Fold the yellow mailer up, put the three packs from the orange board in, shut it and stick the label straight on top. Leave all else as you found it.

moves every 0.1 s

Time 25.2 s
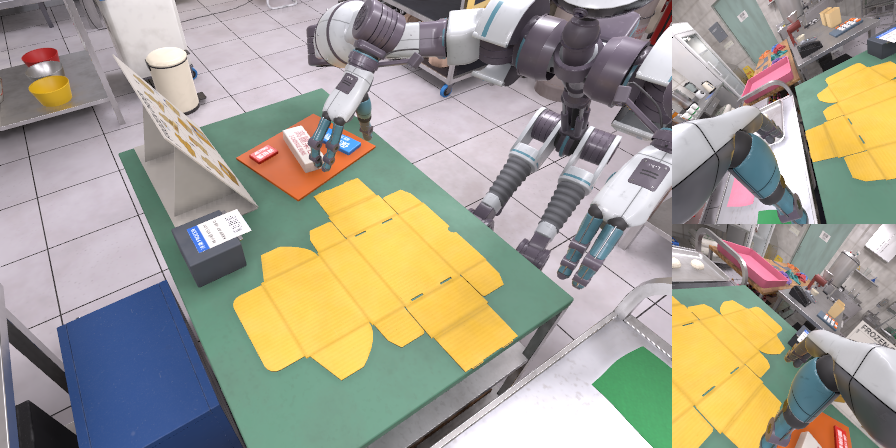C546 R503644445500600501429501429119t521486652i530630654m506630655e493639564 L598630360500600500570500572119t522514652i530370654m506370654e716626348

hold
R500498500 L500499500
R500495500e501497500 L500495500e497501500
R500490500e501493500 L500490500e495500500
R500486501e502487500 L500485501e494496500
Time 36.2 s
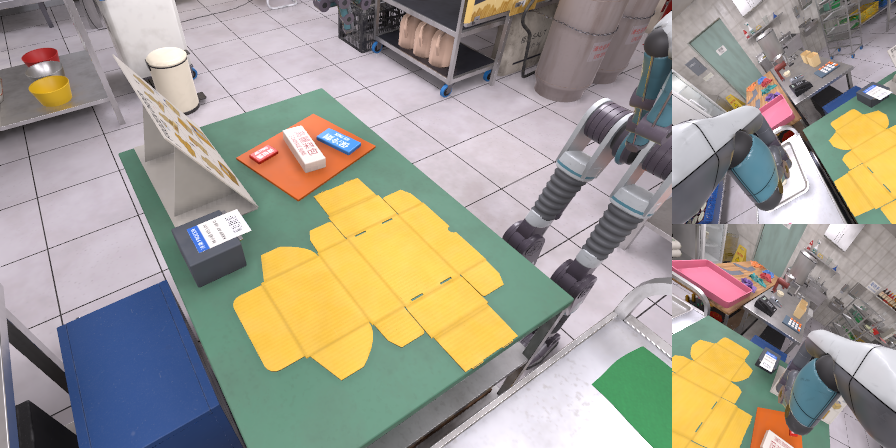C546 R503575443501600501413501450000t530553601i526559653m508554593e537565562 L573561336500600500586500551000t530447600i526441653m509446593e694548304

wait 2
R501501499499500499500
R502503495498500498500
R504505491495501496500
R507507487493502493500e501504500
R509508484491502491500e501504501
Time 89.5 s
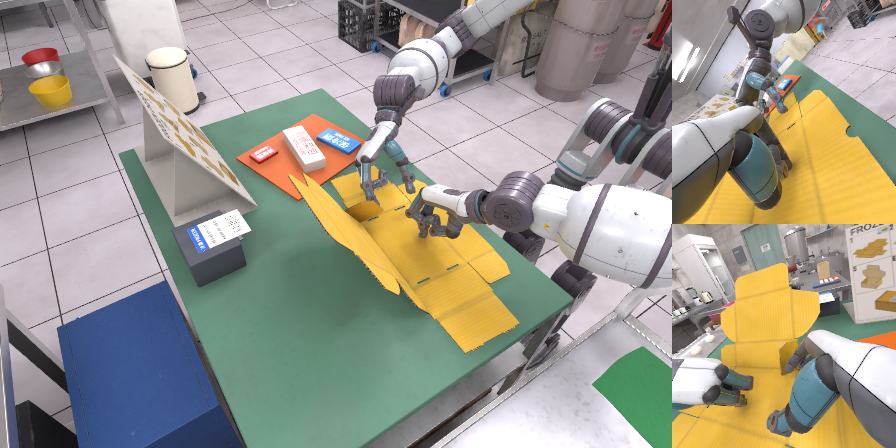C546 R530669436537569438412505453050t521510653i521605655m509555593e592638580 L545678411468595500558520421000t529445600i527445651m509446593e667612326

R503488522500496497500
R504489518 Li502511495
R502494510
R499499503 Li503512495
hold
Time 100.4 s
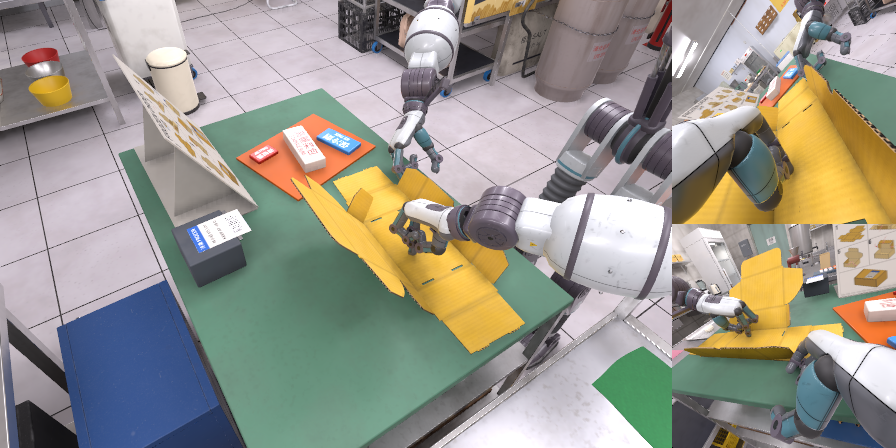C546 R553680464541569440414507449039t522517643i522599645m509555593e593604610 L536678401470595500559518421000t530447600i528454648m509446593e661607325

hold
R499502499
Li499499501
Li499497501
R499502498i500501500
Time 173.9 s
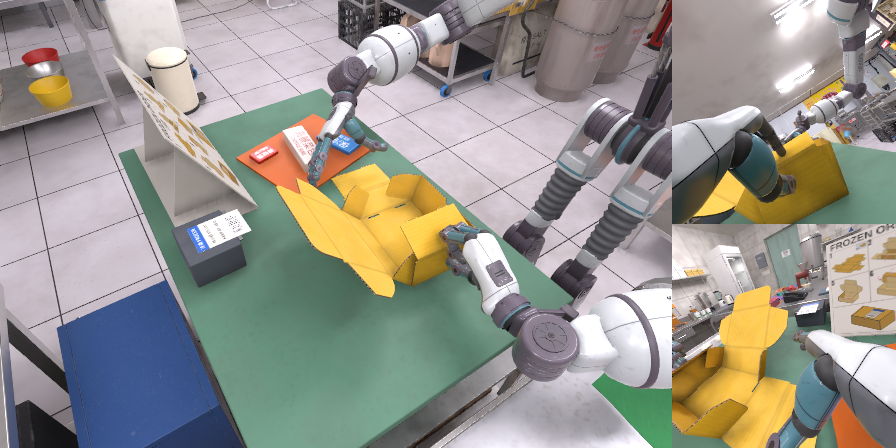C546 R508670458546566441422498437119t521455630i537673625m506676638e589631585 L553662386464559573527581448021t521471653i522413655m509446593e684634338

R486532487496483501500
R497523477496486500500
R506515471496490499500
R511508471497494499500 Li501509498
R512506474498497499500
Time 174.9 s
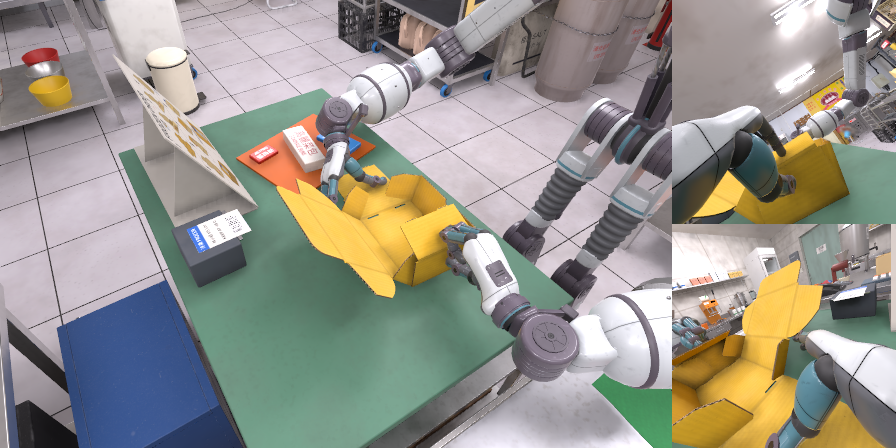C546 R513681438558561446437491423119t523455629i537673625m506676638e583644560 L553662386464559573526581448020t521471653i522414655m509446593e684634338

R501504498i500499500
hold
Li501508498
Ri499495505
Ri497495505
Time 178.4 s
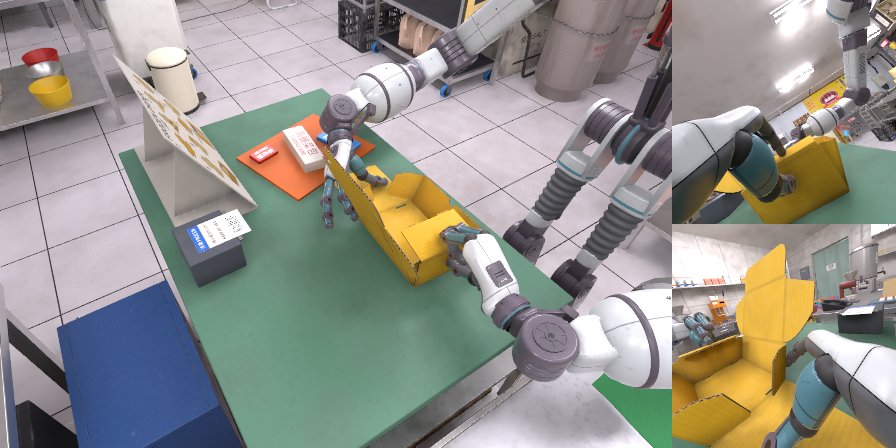C546 R514679437551566444442479422119t527454629i529616654m506676638e586645561 L553663386464559572527581447020t521470653i522414655m509446593e684634338

R502503499495500504500i502492502
R502503499i503490502
R502503499496500503500i502490501 Li499499501
R502504499i501493500
Ri499498499
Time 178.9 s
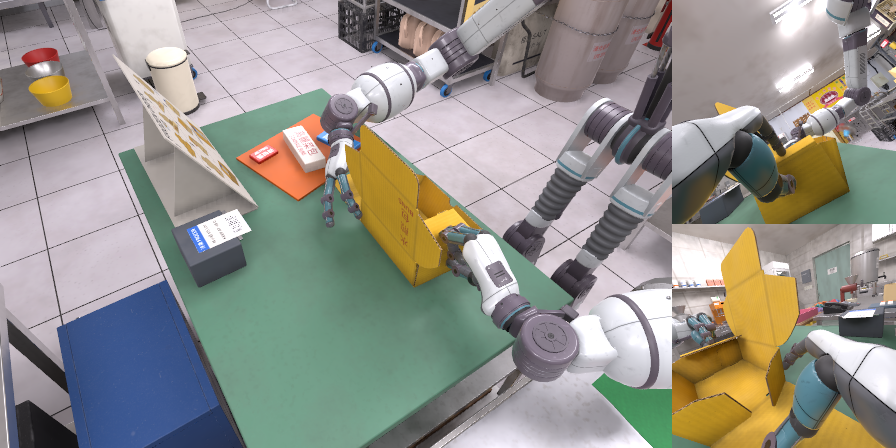C546 R514678437549566444442477422119t527454629i531608656m506676638e586645561 L553663386464559572527581447021t521471653i522412656m509446593e684634338

hold
L500501500499500500500t500499500i500502499
Ri499506499 L500500502495498498500e505491491
Ri498510499 L500499504491496495500i500503499
Ri498511499 L500498503488496493500
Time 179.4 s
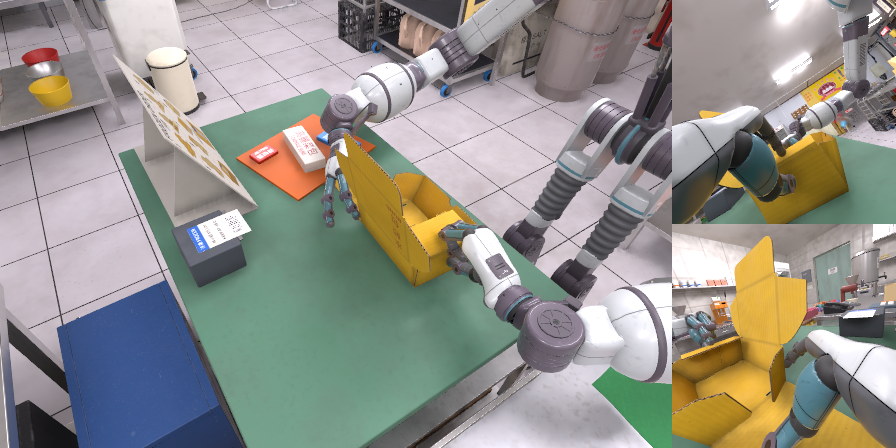C546 R514678437549566444443477422119t527454629i529616654m506676638e586645561 L553663387465567565532574441020t522470653i522413655m509446593e686631335

Ri500503500 L500499503487497493500i500502500
Ri501496501 L499499503487498493500
Ri503489501 L499500504487498492500i500502500
Ri503485501 L498501504487498491500
Ri502483501 L498503504487498491500e491473483
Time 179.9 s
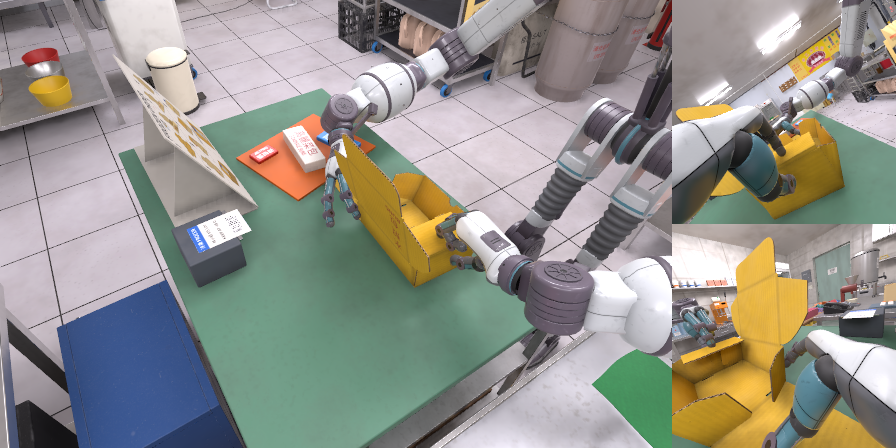C546 R514678437549566444443476422119t526454629i532611655m506676638e586645561 L554661387472584546543554428020t522470653i522413655m509446593e686619326

Ri501485501 L498505504487498492500i500504499
Ri499490501 L498508504487498492500
Ri497494501 L498510504487499491500i500505500
L498512503488499491500
L498514503491500494500
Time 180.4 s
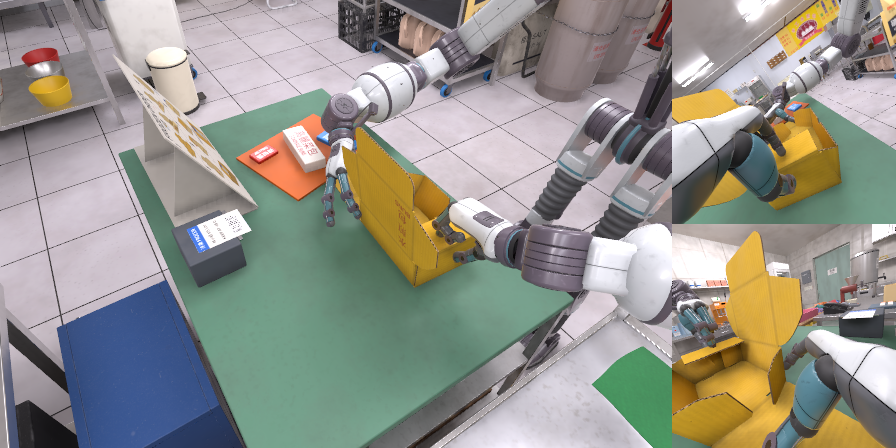C546 R514678437549566444442476422119t526454629i529609656m506676638e586645561 L554660388481594529550535421020t522470653i522413655m509446593e680608320

Ri501505499 Li501506500
Ri502508498
Ri503507497
Rt495506509i500526493m500482508
Rt495520514i499528491m500474507 Li501506500
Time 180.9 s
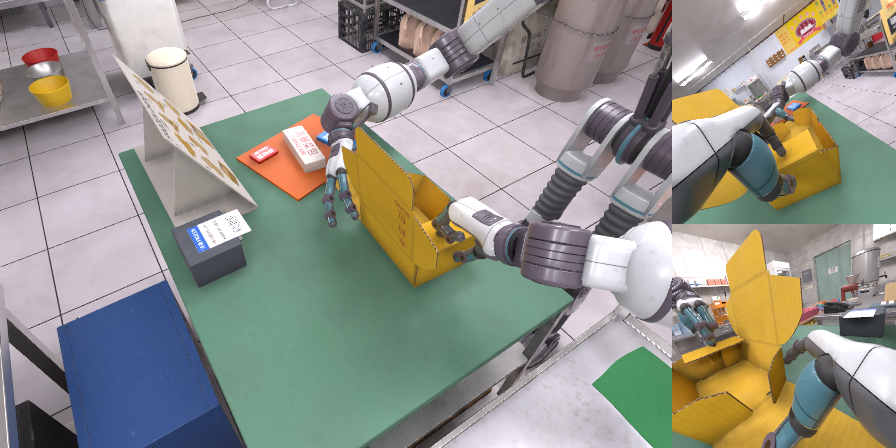C546 R514678437550567445443477421119t527455632i531629651m506666643e586645561 L554660388481594529550535421020t522470653i522413655m509446593e680607319

Rt495514511i499526489m500478501
Rt493510507i500516489m500496494 Li501506500
Rt490503502i500513490m500509490
Rt488500498i500512490m500508491
Rt487499497i500509492m500505493
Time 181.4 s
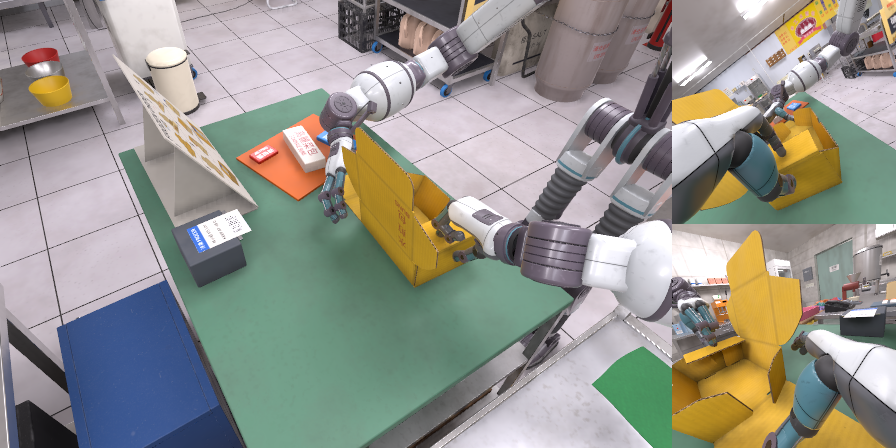C546 R515678437550567445443478421119t526458635i530656634m506659634e585645561 L554659388481594529550535421020t522470653i522414655m509446593e680607319

Rt487500497m500502496
Rt487501498
Li501507499
Rt487501498
R499505500t487500498
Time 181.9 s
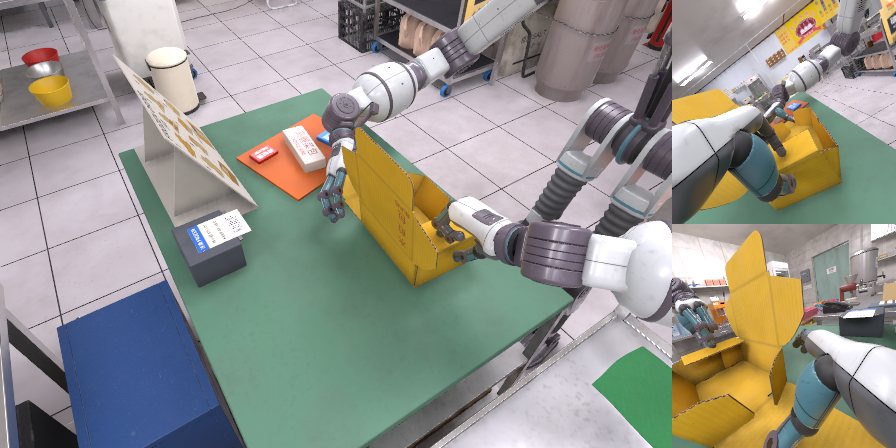C546 R515678436549566444442477422119t524457632i530659631m506660632e586645561 L554660388481594529550535421019t522470653i522414655m509446593e680607319

R502501502498501500500t486500497
R506497504501502497500t487499497
R514498505503506493500t490498496 Li501507499
R520501505503511491500t495497497
R523504503502514490500t507498500
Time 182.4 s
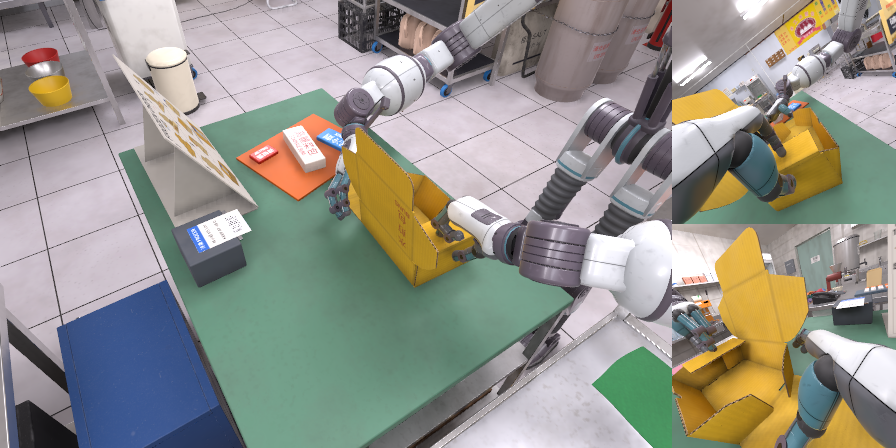C546 R522677438550564441431489429119t510457629i530660631m506660632e590643569 L553659388481594529550535421019t522470653i523415654m509446593e680607319

R522505499502516490500t510498501
R518507493502517492500t510499500
R514506488501517494500 Li501506500
R510505486500514496500
R506504487500511497500e513510496 L500518500
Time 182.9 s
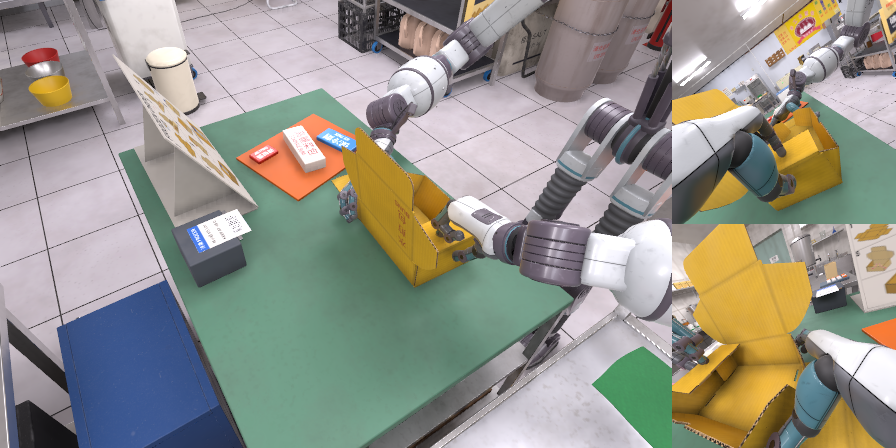C546 R530679433539560430413499451119t520456630i530660631m506660632e600645576 L553659388481594529550534421019t522470653i522415655m509446593e680607319

R502502491501506499500e507506496
Re503503498 Li501506500
R500503497500501500500t503499500
Rt505499500 Li500505500
Rt504502502i500498502m500498502
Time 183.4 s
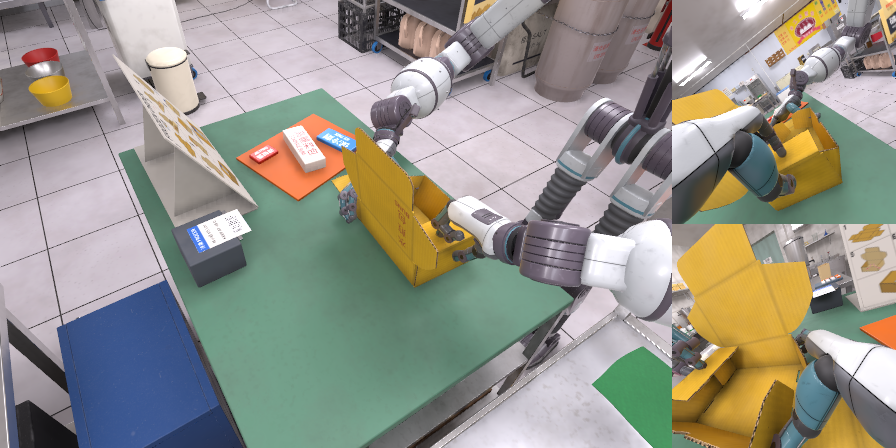C546 R530678432537559429411500454119t519455630i530659631m506660632e601646575 L553659388481594529550535421019t522470653i522415655m509446593e680607319

Rt503506504i500495505m500494505
Rt503509509i500491508m500491508
Rt502512511i500489509m500490509
Rt503512510i500489509m500489509
Rt503512509i500501500m500489509
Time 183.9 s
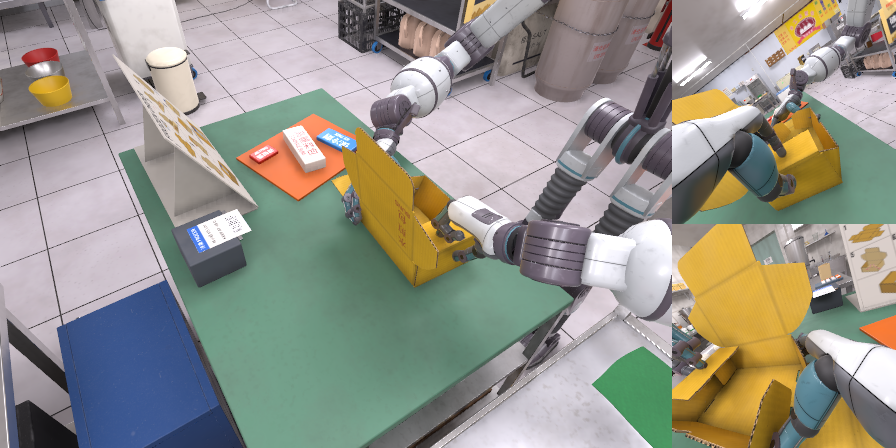C546 R530678433537559429411500453119t518459635i530651640m506647644e601646575 L553659388481594529550535421019t522470653i522415655m509446593e680607319

Rt503515510i500501498m500493505 Li501504499
Rm500495504 Li500504499
Rt503512508i500493504m500497500
Rt503503500i500492505
Rm499496500
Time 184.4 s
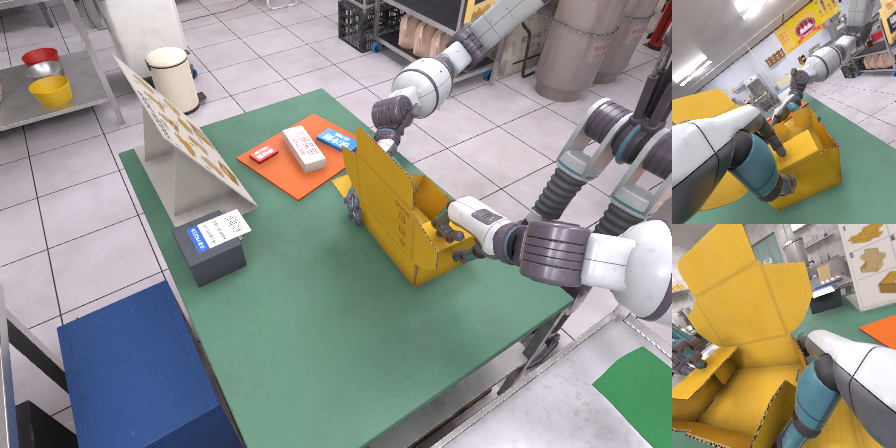C546 R530678433537559428411499454119t518465640i530651639m506644646e602646575 L553660388481594529550535421019t522470653i522414654m509446593e680607319

R499503496t503501499i500493504m499495501
R498501496i500491505
L500515501497500497500
R498500497502500500500t505500499i500490505m500493502 L500513500498500497500i500504500
R498499497 L501511500
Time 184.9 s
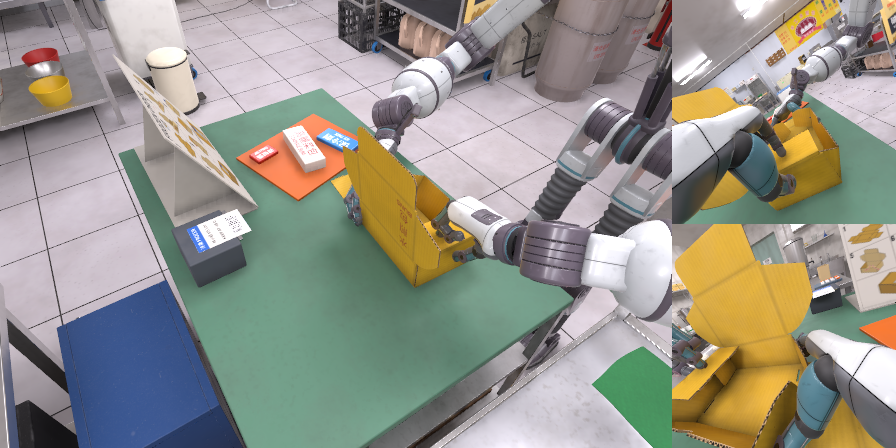C546 R530678432536560429411500454119t516468640i529650639m506644646e602646575 L553660388481594529551535421019t522470653i522414654m509446593e680607319

R498499497 L501509500499500498500
R499499498t507501500i501490505m500492502 L501506500499500499500
R499499499 L501505501i500504500
R499499499t508502501m500490502 L501505501499501499500i500503500
R500499499
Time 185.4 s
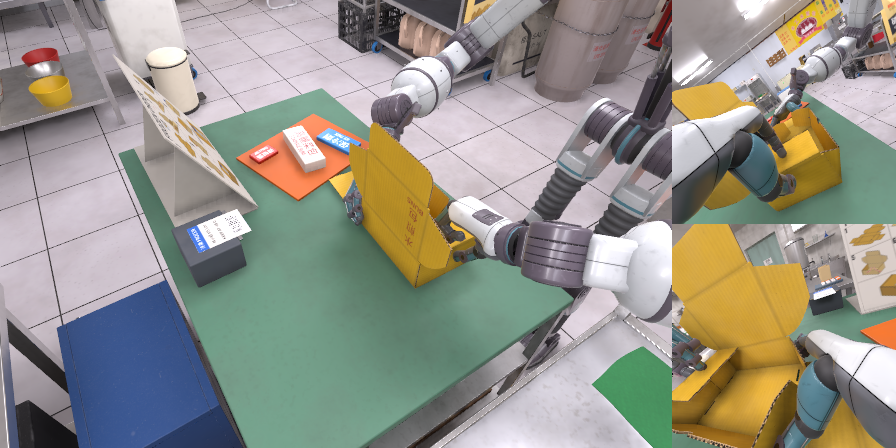C546 R530677432537560429411499454119t517469641i530646642m506644647e601646575 L553659387481594529551535421018t522470653i523417655m509446593e681607319

R500499500t507503501i499493503m499490502 L501506501i500501500
hold
R499500500502501499500t505503502i499492504m499488503 Li500499500
R499500500502501499500
Rt504503502i499490505m499487503 Li500499500
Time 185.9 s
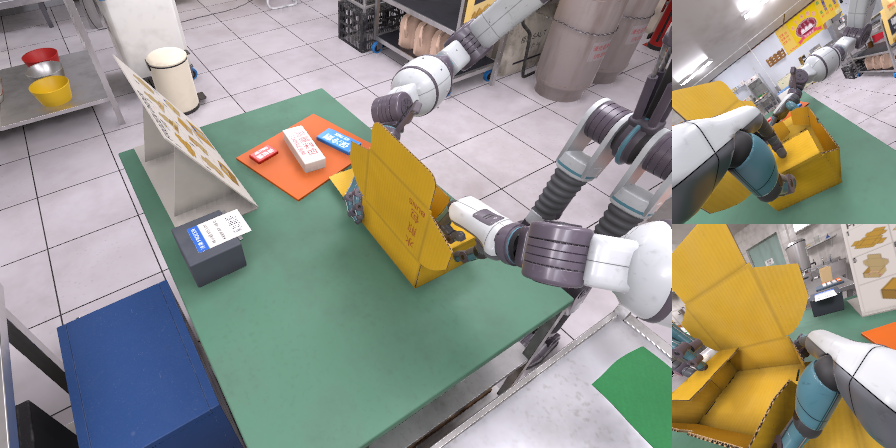C546 R530676432536561429412498453119t519470642i530645642m506643647e601646575 L554659387481594529551535421018t522470653i523417654m509446593e681607319

Li500498500
Rt504505502i499490504m499487502
Li499497501
Rt504506503i499489505m499486503 Li499497501
R499502500 L501506501502500501500i499497501
R499503500t504507503i499488505m499485503 L501506501505500503500i499497501
R499504499 L502505499508500505500i499497501
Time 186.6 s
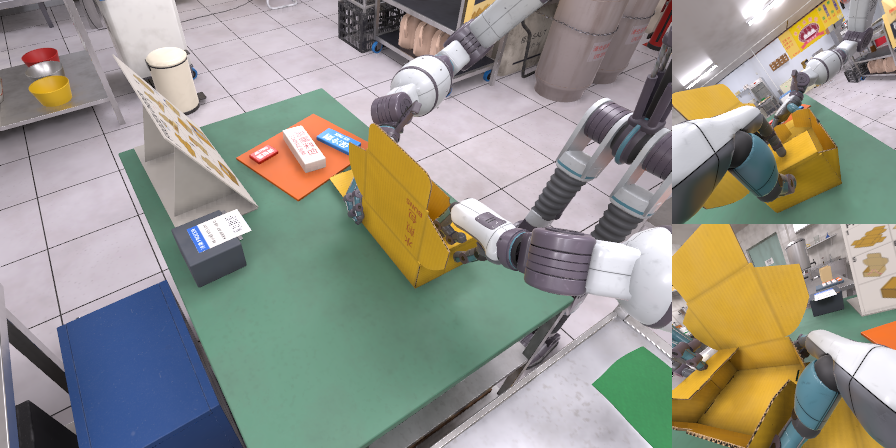C546 R530676432536561429412499453119t521471642i530643643m506641648e601646575 L554659387478592534550540423020t522470653i522413655m509446593e682609320

R500504499t502509504i499487505m500485503 L502504499511500507500e513518509
R500504500t499513506i500488505m500487504 L502503498513500508500
R501504500t498517507 L501501497512500508500
Rt498519506i501490504m500488503 L501502498510500507500i500501499
Rt498522506i501488505m501486503 L501502499508500505500
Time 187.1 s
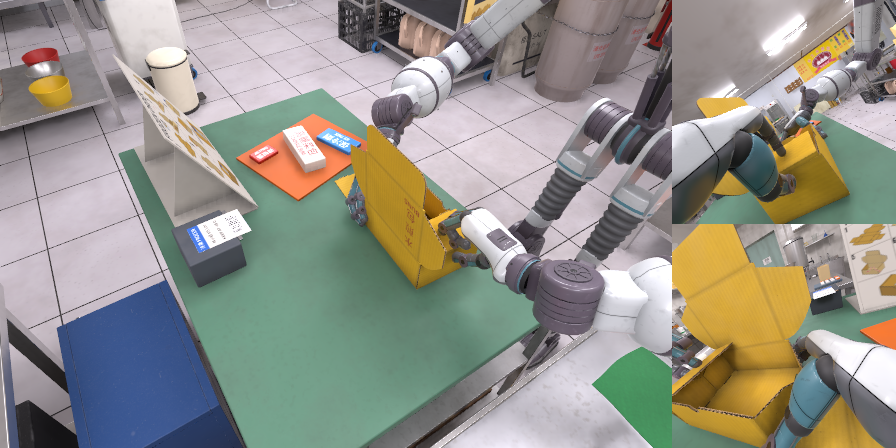C546 R530677432536561429411500454119t521475645i529636647m506635651e602646575 L554659387467580551543560433020t521470653i522413655m509446593e689619325

R500502501t497519505 L500502500505500503500i500501499
Rt497515504i500488505 Li500501500
Rt497511502i500490504m500488502
Rt498508501i500492503m499489502
Rt498506501i501494503m499491502
Rt498504501i501495503m499492502 Lt499500501
Rt498503501m500491502 L500501500
Rt498503500i500494502m499492501
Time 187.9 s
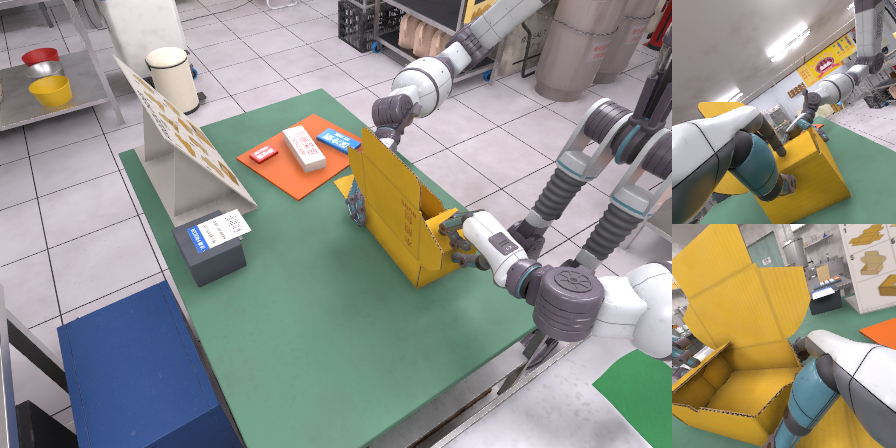C546 R529678432536561429411499455119t520476645i531641647m507636652e602646575 L554659387466578553542563435020t521470654i522414655m509446593e690621327

Rt499502500i500495502m499494501 Lt500499500
Rt499501500i500497501m499495501 Li500501499
Rt499501500i500497501m499493501 L501501501
Rt498502500i500495502m499492501 L502501502t500499499
hold
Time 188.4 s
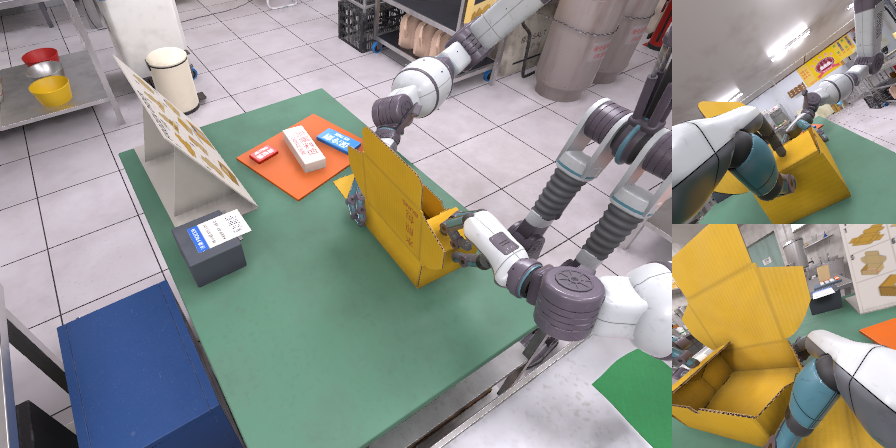C546 R530678432536561429411499454119t519476645i531640647m507636652e602646575 L555659387466578553542563435020t521470653i523414654m509446593e690621327

Rt498504501i500494503m499491502
Rt499506502i500492503m499490502 L500500500i500499500
Lt500495499i500502500m500500499
Rt502503502i500496502m500494501 Lt501493499i501504500m500500497
Rt500501500i500501500m500499500 L500502500498500499500m500501496
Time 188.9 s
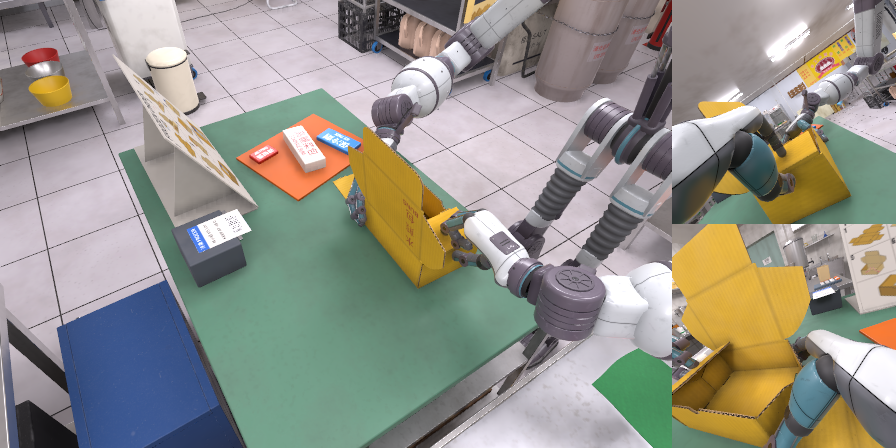C546 R529678432536561429411499454119t520475645i531640647m507636652e602646575 L555659387466578553542563435016t521468653i523416654m509446591e690621327

Rt500500499i500502499m500501499 L500502501497500498500m500500496
R500501499 L500502501497500498500t500495499i500503499m500500496
Ri500499500 L501503501497500498500i500503499m500500496
Rt499501501 L501503501497500498500t500497500i500502500m500500496
Rt500500501i499500500m499498500 L500502501497500498500t501499500i500500501
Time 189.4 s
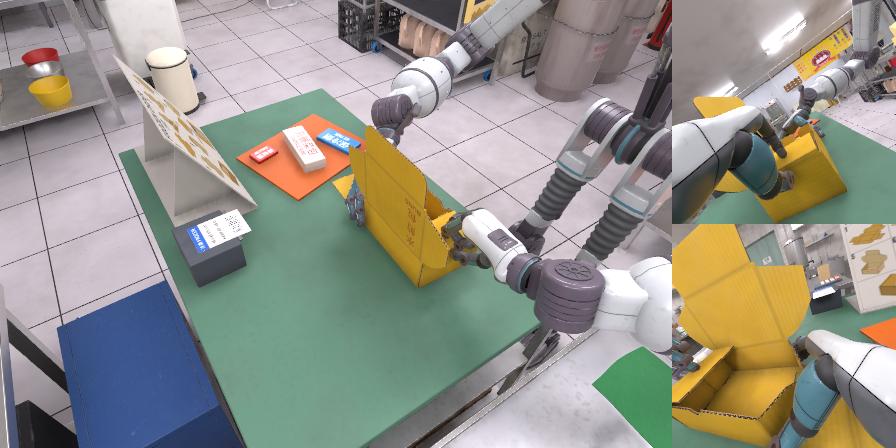C546 R530678432536561430411500454119t518475644i531642646m507638651e602646575 L555660387469582548544557431012t521464652i523418654m509446584e690619325

Rt504501502i499498501m499497501 L500502501497500497500t501500500i500499500m500500499
Rt505505502i499496502m499496501 L500503500m500500502
L500502500499500499500t500501501m500500503
Rt502503501i500498501 Lm500500503
Rt500501500m499498500 Li500500501m500500503
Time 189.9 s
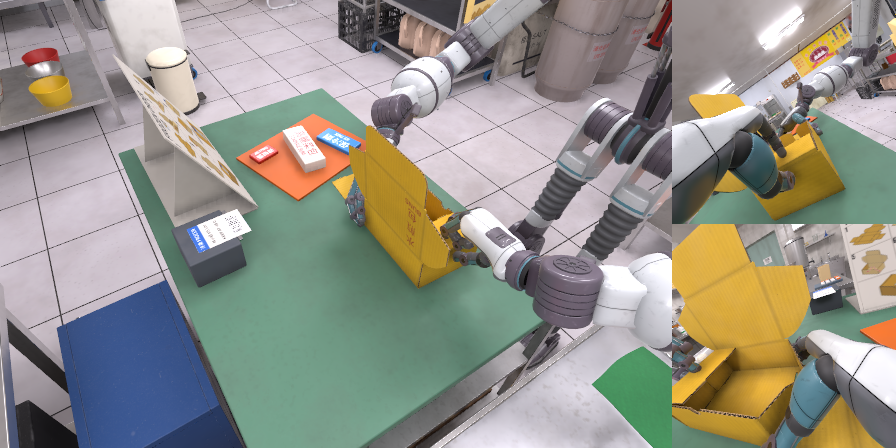C546 R530678432536561430411500454119t521476645i530642646m507638651e601646575 L555661387471584546546555430013t522465653i523417654m509446587e689617324

Rt499499499i500499500 Lm500500503
Rt500499499 L500501500499499499500t500498499i500502500
L500501502497499498500t500502500i499500500m500500503
Rt500502501i501498501m499497501 L499501503495499497500m500500503e495488493
Rt500506503i501496502m500496501 L498502503494500496500
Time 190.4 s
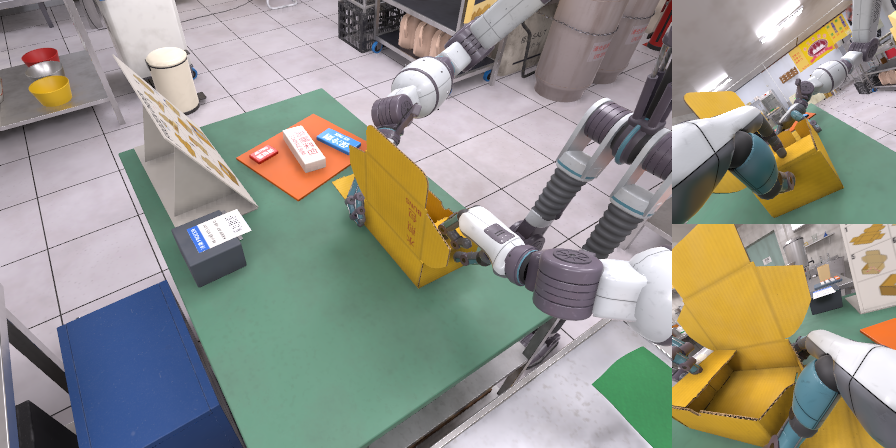C546 R530678432536561429411500454119t520474644i530641646m507638650e602646575 L555661388472586542548551428014t522466653i523417655m509446591e688615323

Rt500509504i501494503m500495502 L498502503493500495500m500499502
Rt500507503i500495502m500495501 L498503503491500493500
Rt500504501i500497501m499496501 L498503503489500493500
Rt500502501i500498501 L498503504489500493500
Rt500501500i500499501m499497501 L498504503490500493500
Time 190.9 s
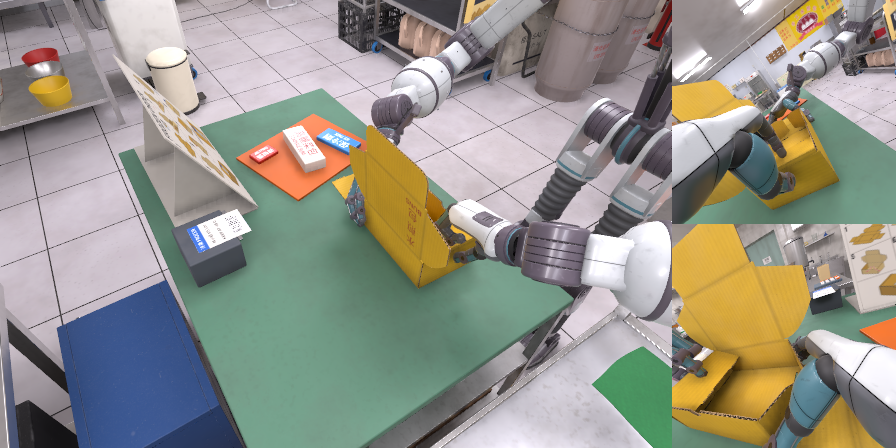C546 R530678432536561430411500454119t519476645i530641646m507638651e602646575 L555663389483595526553531421016t522467653i523416655m509445593e681607319

Rt500499500i500500501 L498505502491500493500e484485495
Rt501499499i500499500m499498500 L499506501493500495500e486488497
L499505501495500497500i500501500
Ri500499500 L500505501497500498500
Rt500502501 L500503500498500498500
